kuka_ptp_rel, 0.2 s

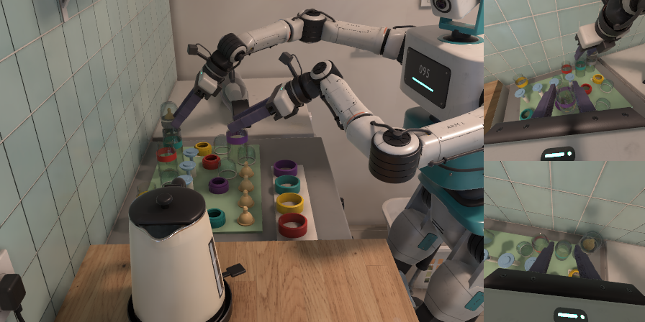R joints 102 31 -103 67 -108 60 51, 744 -254 150, 64 -9 -77, -14 -99 0, 52. L joints 82 13 -77 101 -149 74 65, 596 -87 192, 79 -34 -51, -40 -92 0, 43. Torso joints 326. Base. Camera 738 1024 679, -12 -87 -47, -99 16 -4

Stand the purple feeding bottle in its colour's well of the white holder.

L: PTP_REL {A1 -0.85, A2 -1.31, A3 -1.30, A4 6.96, A5 -2.19, A6 5.73, A7 4.73}
L: GRIP(37.3)
